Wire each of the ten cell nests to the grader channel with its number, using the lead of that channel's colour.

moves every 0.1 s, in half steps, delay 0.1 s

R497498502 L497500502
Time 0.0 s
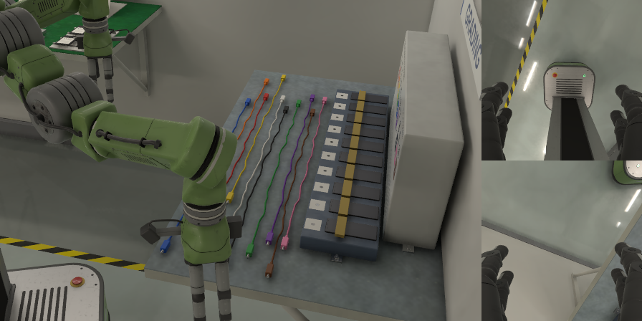C533 R487664406500600500482500598126t518426647i518574647m482574647r482426647e429611455 L413663582500600500518500402126t518574647i518426647m482426647r482574647e344627604

R497492502 L497494502
R497480502e500482500 L498482501e502482499
R498462504e500464500 L498466501e502466499
R498450504e500454500 L498452501e502454499
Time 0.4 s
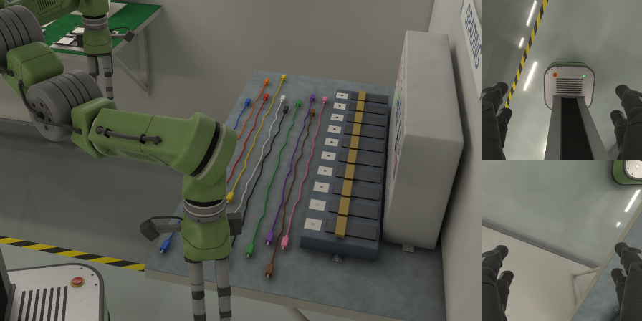C533 R487661406500600500482500598126t518426647i518574647m482574647r482426647e429610455 L413661582500600500518500402126t518574647i518426647m482426647r482574647e344625604

R497442502e502452499 L497444502e503456498
R497448502e502454499 L497450502e503460498
R497456502e500458500 L498458501e502460499
R497460502e500458500 L498460501e502458499
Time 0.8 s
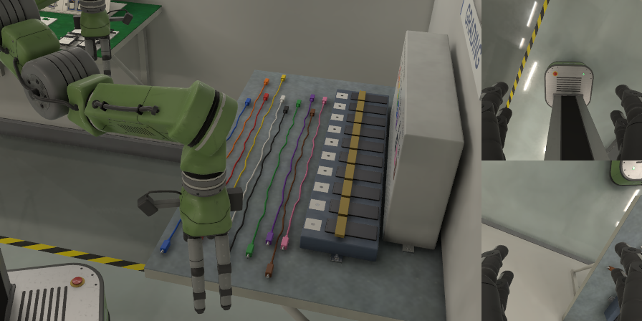C533 R487650406500600500482500598126t518426647i518574647m482574647r482426647e429600455 L413650582500600500518500402126t518574647i518426647m482426647r482574647e345616604

R497458502e500456500 L498460501e500458500
R497462502e500458500 L497466502e498458501
R497474502e500468500 L498478504e498470501
Re500484500
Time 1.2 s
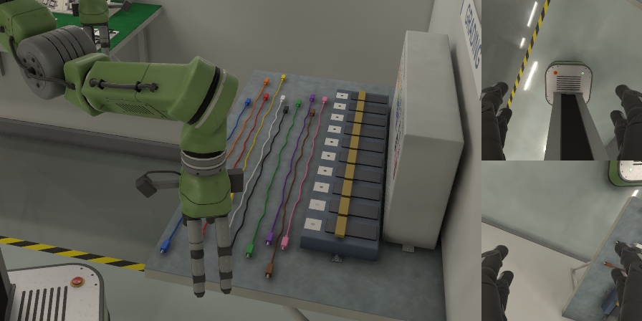C533 R487642406500600500482500598126t518426647i518574647m482574647r482426647e429591455 L413642582500600500518500402126t518574647i518426647m482426647r482574647e344607604

hold
hold
hold
hold
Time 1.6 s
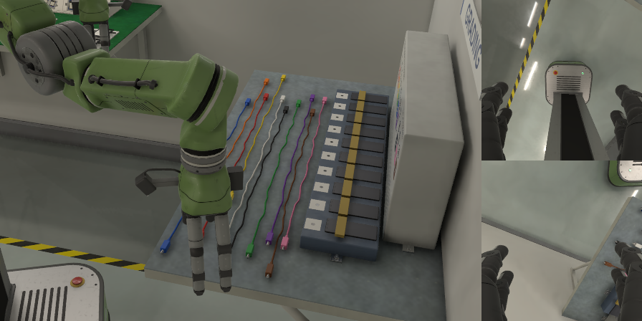C533 R487642406500600500482500598126t518426647i518574647m482574647r482426647e429589455 L413642582500600500518500402126t518574647i518426647m482426647r482574647e344605604

R493496492493498499500t500505500i500495500m500495500r500505500 L502498512502498496500t500495500i500505500m500505500r500495500
R491496480483494503500t500510500i500490500m500490500r500510500e499508503 L510498526509494492500t500489500i500511500m500511500r500489500e503514498
R490496458469488506500t500511500i500489500m500489500r500511500e502504503 L522498547518490487500t500489500i500512500m500512500r500488500e510526497
R489494437458482510500t500509500i500489500m500489500r500511500e500514516 L536498567527486482500t500491500i500511500m500511500r500489500
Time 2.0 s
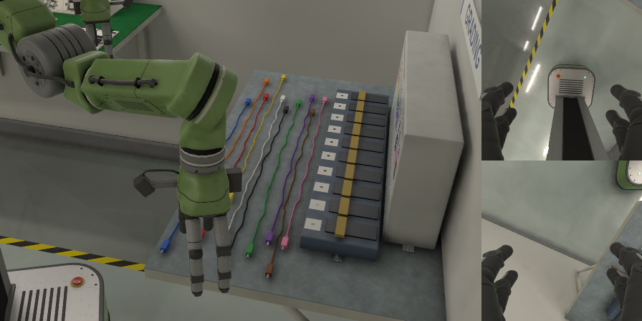C533 R487642402499600492479508597116t518434647i518566647m482566647r482434647e428591456 L415642585503600505521504402115t518566647i518435647m482435647r482565647e344607604

R489486421445478513500t500507500i500489500m500489500r500511500 L547492586535480476500t500494500i500511500m500511500r500489500
R494474413437474515500t500505500i500489500m500489500r500511500 L553484597539478471500t500495500i500511500m500511500r500489500
R504454417434470517500t500505500i500489500m500489500r500511500 L555474600540480470500t500494500i500511500m500511500r500489500
R509444426435470519500t500506500i500489500m500489500r500511500 L554466598541480467500t500493500i500511500m500511500r500489500
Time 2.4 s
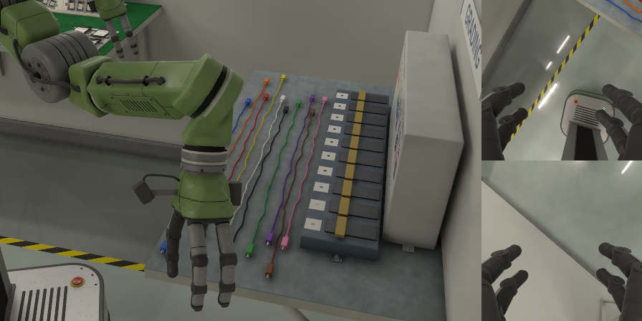C533 R486638383495588453460541582093t518443647i518552647m482552647r482448647e428595459 L426639605518594531537523410093t518557647i518448647m482448647r482552647e347613603

R517430437435468519500t500508500i500489500m500489500r500511500 L550456596540482466500t500492500i500511500m500511500r500489500
R524420449435468519500t500509500i500489500m500489500r500511500 L549446594542484465500t500492500i500511500m500511500r500488500
R533414465436468520500t500509500i500489500m500489500r500511500 L546438589542486465500t500491500i500512500m500512500r500488500
R541408479436466520500t500509500i500488500m500488500r500512500 L545430583544488464500t500491500i500512500m500512500r500488500
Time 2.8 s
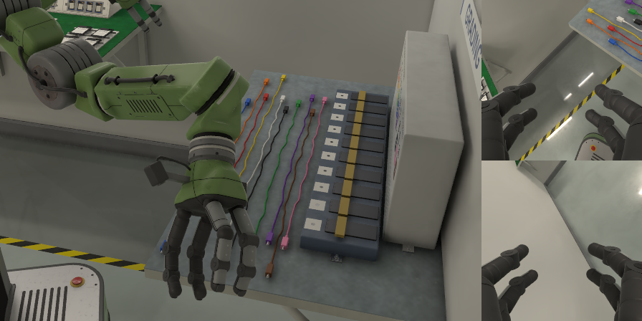C533 R491622369500557418438564545069t518453647i518539647m482539647r482461647e428600464 L438629626532574559555536425069t518547647i518462647m482462647r482538647e350618602

R549404497438464521500t500508500i500488500m500488500r500512500 L543422575543490462500t500491500i500512500m500512500r500488500
R555406512438462521500t500510499i500488499m500488499r500512499 L540414570543494462500t500489500i500511500m500511500r500493500
R563406531438462521500t500512499i500494499m500494499r500506499 L539408561544498461500t500488500i500506500m500506500r500494500
R566410548439462523500t500512500i500496500m500496500r500504500 L539402552544500461500t500487500i500504500m500504500r500496500
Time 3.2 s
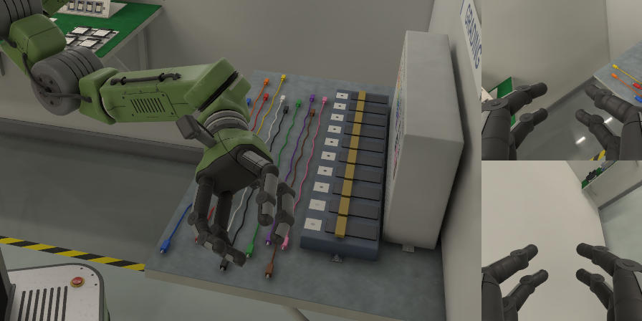C533 R503602369518517403422563497043t518465647i518525647m482525647r482475647e427606469 L447611642543542580569541441042t518534647i518476647m482476647r482526647e354623602

R571418563442460524500t500505500i500499500m500499500r500501500 L539398540545506463500t500495499i500508498m500508498r500491498
R573430576443460525500t500509498i500482495m500482495r500518495 L541394527548510463500t500483494i500527489m500527489r500473489
R571440588447460523500t500502500i500499500m500499500r500501500 L543394510549516465500t500496499i500503499m500503499r500496499
R571452600449460524500t500505499i500494498m500494498r500506498 L545394495550522467500t500501502i500491503m500491503r500508503
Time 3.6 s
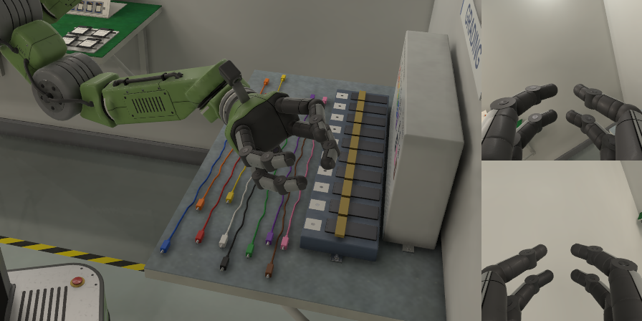C533 R519585383545484412420538453022t518477645i518515645m482515645r482485645e425611474 L456588650552502585578540452009t518517644i518492642m482492642r482508642e357626602

R565466606452460525500t500501501i500508502m500508502r500492502 L550402479551530473500t500505503i500485505r500514505
R562476612454462524500 L554412462553536479500t500502501
R551488609458464524500 L555434450548538487500
R545498603464466523500 L555456443543540494500m500499500
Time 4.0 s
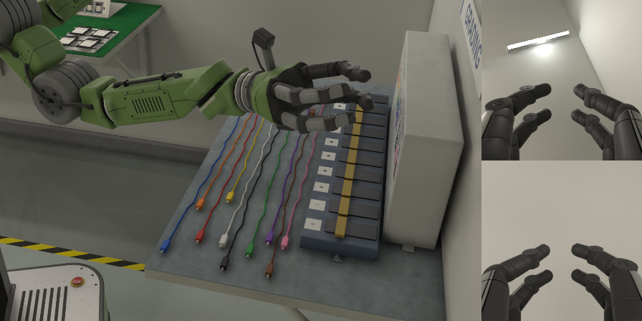C533 R534578406570468436434503425027t518478646i518521646m482521646r482479646e423615478 L468568644565463566575545451027t518522647i518479646m482479647r482521647e359628602

R536504592470470520500 L550476446538538502500
R525506576477476516500 L541496454529530507500
R516508565480480514500 L533506461523526508500
R512508562482480513500 L532510463521526509500
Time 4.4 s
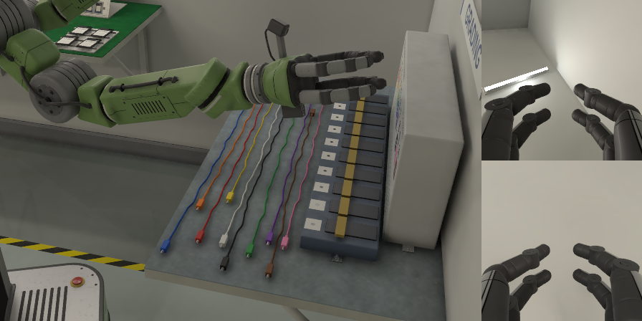C533 R542580424585468458450479416028t518478646i518522646m482522646r482478646e420617482 L479564632579452539562559447028t518522647i518478647m482478647r482522647e361628603

R513514571478478515500 L536520461522528515500
R515526588474474519500 L544542452526532525500
R516536601473470525500 L546562451528536533500
R511546609470468528500 L542582456525536541500
